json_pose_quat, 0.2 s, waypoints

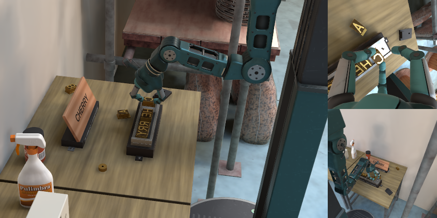R 377 -65 848, 2 -45 -89, -85 -47 22, 42, tips 0 -27 152, 29 17 152, -24 14 154. Camera 227 1406 1791, 5 -83 -56, -99 -11 6
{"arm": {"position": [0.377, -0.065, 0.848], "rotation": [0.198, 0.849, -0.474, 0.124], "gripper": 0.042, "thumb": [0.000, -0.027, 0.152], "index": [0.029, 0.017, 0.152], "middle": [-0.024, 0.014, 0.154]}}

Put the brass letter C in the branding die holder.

{"arm": {"position": [0.375, -0.063, 0.841], "rotation": [0.209, 0.841, -0.484, 0.123], "gripper": 0.028, "thumb": [0.000, -0.014, 0.147], "middle": [-0.008, 0.004, 0.146]}}
